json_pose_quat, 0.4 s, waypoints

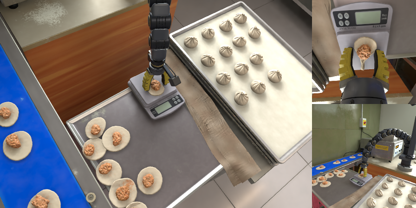R 243 508 55, 3 18 -98, 98 -18 -1, 48. Camera 577 818 761, -36 -31 -88, -81 57 13
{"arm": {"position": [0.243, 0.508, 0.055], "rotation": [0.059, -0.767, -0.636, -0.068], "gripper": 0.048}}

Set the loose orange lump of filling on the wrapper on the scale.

{"arm": {"position": [0.242, 0.504, 0.103], "gripper": 0.074}}
